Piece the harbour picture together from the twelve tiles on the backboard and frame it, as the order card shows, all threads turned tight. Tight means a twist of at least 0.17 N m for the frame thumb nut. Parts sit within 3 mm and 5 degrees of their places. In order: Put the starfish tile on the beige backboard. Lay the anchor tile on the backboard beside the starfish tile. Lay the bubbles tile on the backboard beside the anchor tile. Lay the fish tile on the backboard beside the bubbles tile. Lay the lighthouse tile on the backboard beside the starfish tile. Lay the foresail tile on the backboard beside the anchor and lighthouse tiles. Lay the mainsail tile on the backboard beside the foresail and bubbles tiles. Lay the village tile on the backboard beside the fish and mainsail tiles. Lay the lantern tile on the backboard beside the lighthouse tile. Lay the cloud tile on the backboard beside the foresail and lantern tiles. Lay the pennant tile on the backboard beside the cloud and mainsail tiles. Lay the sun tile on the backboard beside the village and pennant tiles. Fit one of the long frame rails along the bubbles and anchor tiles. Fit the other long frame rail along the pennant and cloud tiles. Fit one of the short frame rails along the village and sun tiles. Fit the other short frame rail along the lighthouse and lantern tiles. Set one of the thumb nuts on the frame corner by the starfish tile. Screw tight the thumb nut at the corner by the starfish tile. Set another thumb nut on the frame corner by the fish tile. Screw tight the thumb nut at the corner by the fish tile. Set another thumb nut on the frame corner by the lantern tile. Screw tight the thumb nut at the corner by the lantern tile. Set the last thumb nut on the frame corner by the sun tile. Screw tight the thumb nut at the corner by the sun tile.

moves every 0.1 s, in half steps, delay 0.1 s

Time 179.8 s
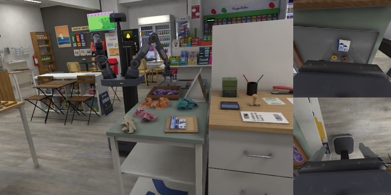C517 R386576742500600500405500531110e366495815 L550637818500600499406500535057e517508808

L498500503
hold
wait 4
L499500502
L499504502
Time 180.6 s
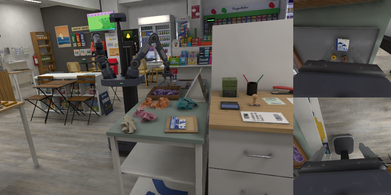C517 R386576742500600500405500531110e366495815 L550638819501600500407501538057e518509808

L499512502
L499520502
L499528502
L497532501499500502500
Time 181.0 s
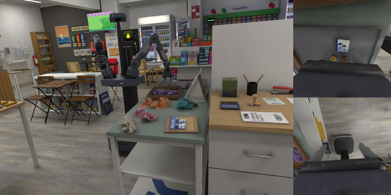C517 R386576742500600500405500531110e366495815 L550641819501600500407500538057e521511808

L499528502
L499522502
L499514502
L499508502
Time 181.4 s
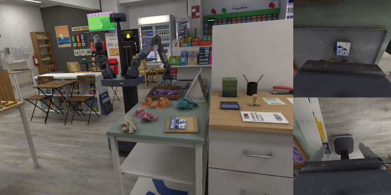C517 R386576742500600500405500531110e366495815 L550647818500600500407500538057e525515809

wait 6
L497498501
hold
hold
hold
